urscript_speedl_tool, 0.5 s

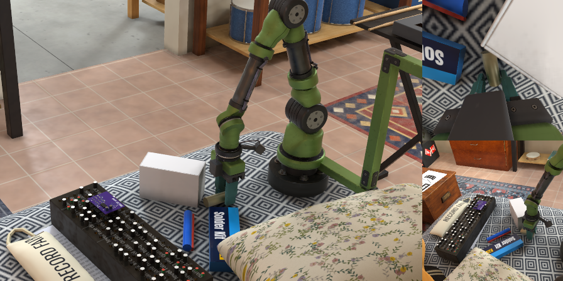R 89 1045 1550, 0 100 0, -52 0 85, 37. Camera 1624, 2 49 87, 100 -5 0

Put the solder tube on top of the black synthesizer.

speedl(in_tool([0.002, 0.000, -0.040, 0.00, 0.00, -0.02]), a=5)
rq_move(208)
